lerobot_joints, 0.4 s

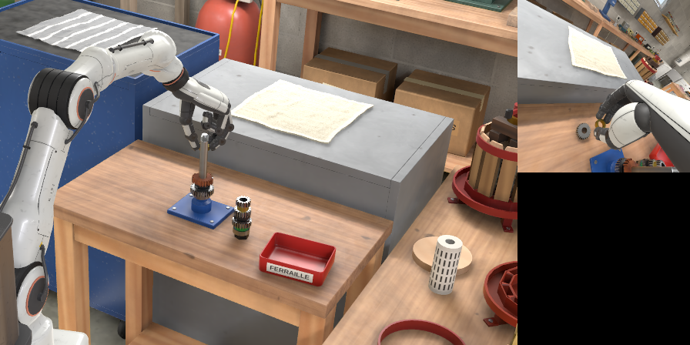R joints 12 30 73 -52 65 45, 755 -237 122, 1 -2 -100, 50 -86 2, 18, tips 21 47 177, 33 85 178, 8 87 178, -14 61 80, -31 59 73. Torso joints 350. Camera -1147 -523 1088, 88 7 -48, 11 -99 7
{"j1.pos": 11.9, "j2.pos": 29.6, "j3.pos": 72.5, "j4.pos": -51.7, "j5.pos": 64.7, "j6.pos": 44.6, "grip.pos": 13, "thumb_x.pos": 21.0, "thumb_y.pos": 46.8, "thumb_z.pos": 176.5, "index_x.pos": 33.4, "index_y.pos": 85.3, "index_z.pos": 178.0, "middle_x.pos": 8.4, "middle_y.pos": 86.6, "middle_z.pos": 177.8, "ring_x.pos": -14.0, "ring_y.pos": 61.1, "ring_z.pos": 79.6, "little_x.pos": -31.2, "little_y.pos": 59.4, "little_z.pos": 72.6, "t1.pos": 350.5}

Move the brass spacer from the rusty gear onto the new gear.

{"j1.pos": 11.6, "j2.pos": 31.4, "j3.pos": 72.6, "j4.pos": -52.1, "j5.pos": 62.4, "j6.pos": 47.3, "grip.pos": 2, "thumb_x.pos": 22.4, "thumb_y.pos": 57.1, "thumb_z.pos": 173.3, "index_x.pos": 32.6, "index_y.pos": 81.0, "index_z.pos": 176.8, "middle_x.pos": 8.7, "middle_y.pos": 82.0, "middle_z.pos": 175.9, "ring_x.pos": -14.2, "ring_y.pos": 61.5, "ring_z.pos": 79.3, "little_x.pos": -30.4, "little_y.pos": 59.0, "little_z.pos": 72.9, "t1.pos": 350.5}
